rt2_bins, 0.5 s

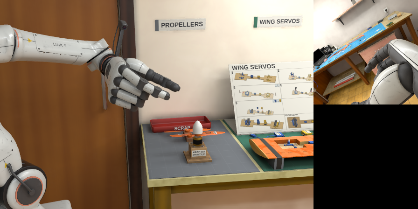R 442 -78 309, 77 -53 -35, -55 -83 7, 54, tips 21 14 177, 22 117 178, 9 62 104, -14 57 93, -30 56 84. Camera 189 -828 517, 27 92 -29, 96 -29 -3

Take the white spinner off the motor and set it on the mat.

0 159 191 97 144 163 191 144 128 125 128 128 131 128 128 128 128 128 128 128 128 128 128
